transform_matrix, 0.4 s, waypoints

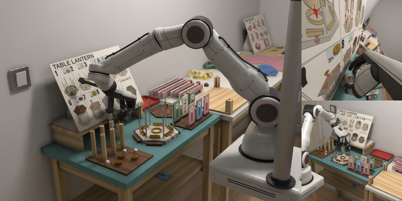R 677 111 80, 3 1 -100, 8 -100 -1, 53, tips 22 29 177, 33 103 178, 9 103 178, -14 57 94, -30 55 85. Base. Camera -338 1160 720, 58 -73 -35, -79 -61 -3
matrix: 0.996 0.077 0.034 0.677 0.076 -0.997 0.010 0.111 0.035 -0.007 -0.999 0.080; gripper: 0.053; thumb: 0.022 0.029 0.177; index: 0.033 0.103 0.178; middle: 0.009 0.103 0.178; ring: -0.014 0.057 0.094; little: -0.030 0.055 0.085
base: 0.000 0.000 0.000

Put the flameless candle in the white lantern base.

matrix: 0.995 0.094 0.039 0.677 0.094 -0.996 0.003 0.111 0.039 0.001 -0.999 0.056; gripper: 0.040; thumb: 0.021 0.035 0.177; index: 0.034 0.095 0.178; middle: 0.009 0.095 0.178; ring: -0.014 0.058 0.094; little: -0.029 0.055 0.085
